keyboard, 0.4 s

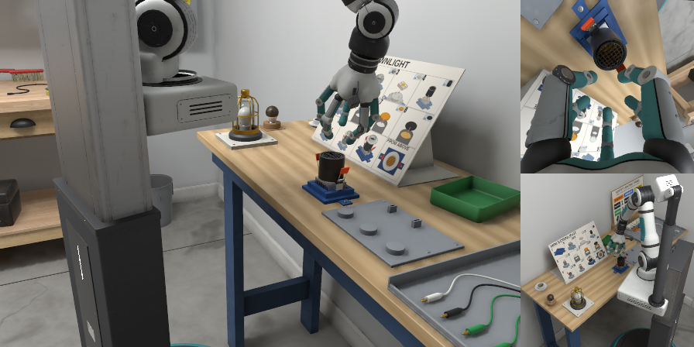R 183 265 976, -16 94 29, -38 -33 87, 60, tips 0 -38 147, 37 -12 146, 23 31 146, -22 31 147, -37 -12 147. Base. Camera 405, 0 36 93, 100 0 0

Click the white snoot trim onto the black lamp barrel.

> a12 r15 w111 k3 l2 x1
